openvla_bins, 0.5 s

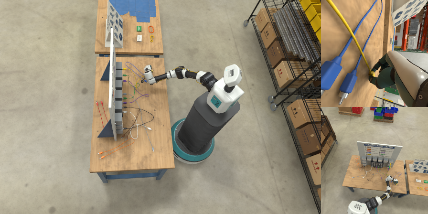R -101 -378 2385, 45 -3 89, -62 -73 29, 3, tips 15 32 124, 16 57 125, 6 44 71, -10 40 62, -21 40 56. Base. Camera 1968, 12 -45 -88

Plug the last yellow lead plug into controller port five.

129 123 119 128 128 128 0 128 128 128 128 128 128 128 128 125 128 128 126 127 129 125 128 128 128
